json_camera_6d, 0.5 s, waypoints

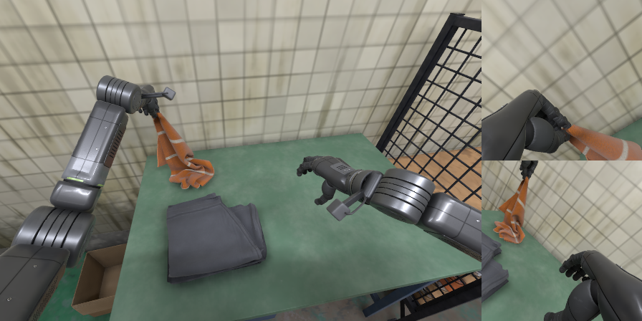R 182 67 550, -14 48 87, -38 -84 40, 70, tips 15 4 124, 21 89 125, 4 89 125, -13 90 122, -27 89 109. L -283 -158 691, -6 43 90, 15 90 -41, 0, tips 13 -39 125, 22 -50 126, 3 -48 126, -12 -47 122, -27 -48 109. Base. Head -9 43. Camera 1488, 0 -73 -68
{"right": {"position": [0.182, 0.067, 0.550], "rotation": [-0.916, 0.269, -0.297, -0.375, -0.836, 0.400], "gripper": 0.070, "thumb": [0.015, 0.004, 0.124], "index": [0.021, 0.089, 0.125], "middle": [0.004, 0.089, 0.125], "ring": [-0.013, 0.090, 0.122], "little": [-0.027, 0.089, 0.109]}, "left": {"position": [-0.283, -0.158, 0.691], "rotation": [0.987, -0.111, 0.118, 0.150, 0.897, -0.415], "gripper": 0.000, "thumb": [0.013, -0.039, 0.125], "index": [0.022, -0.050, 0.126], "middle": [0.003, -0.048, 0.126], "ring": [-0.012, -0.047, 0.122], "little": [-0.027, -0.048, 0.109]}, "base": [0.000, 0.000, 0.000], "head": [-0.149, 0.749]}

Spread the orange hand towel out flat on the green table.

{"right": {"position": [0.182, 0.067, 0.550], "rotation": [-0.916, 0.269, -0.297, -0.375, -0.837, 0.399], "gripper": 0.069, "thumb": [0.015, 0.005, 0.124], "index": [0.021, 0.090, 0.125], "middle": [0.004, 0.090, 0.125], "ring": [-0.013, 0.090, 0.122], "little": [-0.028, 0.091, 0.108]}, "left": {"position": [-0.257, -0.205, 0.656], "rotation": [0.988, -0.104, 0.114, 0.136, 0.935, -0.326], "gripper": 0.000, "thumb": [0.021, -0.078, 0.102], "index": [0.018, -0.026, 0.114], "middle": [0.006, -0.037, 0.119], "ring": [-0.012, -0.047, 0.122], "little": [-0.027, -0.048, 0.109]}, "base": [0.000, 0.000, 0.000], "head": [-0.146, 0.749]}
